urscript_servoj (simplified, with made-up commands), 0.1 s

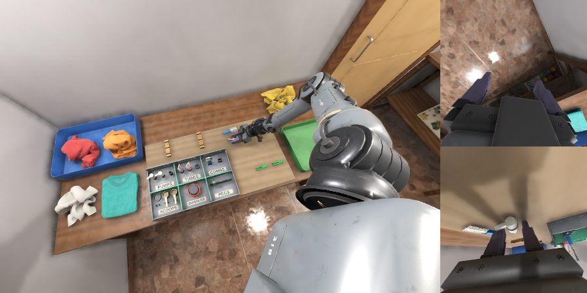R joints 22 69 -95 70 21 14 72, 351 -511 30, 59 28 -75, -42 91 0, 36. L joints -17 9 12 118 43 -107 39, 300 400 179, 0 0 -100, 100 0 0, 94. Torso joints 620. Base. Camera 190 -53 931, 21 -38 -90, -87 -48 0
right: servoj([0.3858, 1.1975, -1.6639, 1.2296, 0.3748, 0.2437, 1.2559])
right: rq_move(157)
left: servoj([-0.2969, 0.1518, 0.2054, 2.0567, 0.7561, -1.8644, 0.6807])
left: rq_move(0)
set_torso([0.620])
set_base([0.000, 0.000, 0.0000])

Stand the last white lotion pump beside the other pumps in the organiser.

right: rq_move(212)
set_base([0.000, 0.000, 0.0003])
